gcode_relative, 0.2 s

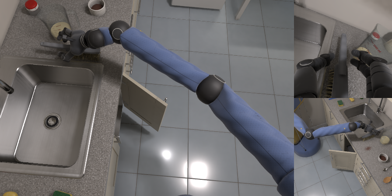R 1182 -55 974, 70 41 -59, 66 -68 31, 48, tips 0 -36 176, 15 34 178, -15 34 178. Camera 460 68 1859, 27 -27 -92, -65 -76 3

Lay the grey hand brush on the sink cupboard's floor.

G91 G1 X0.0 Y-0.1 Z0.0 A0.0 B0.0 C0.0 S37.9
M100 (thumb) 0.0 2.5 0.0
M100 (index) 0.0 -2.7 0.0
M100 (middle) 0.0 -2.7 0.0
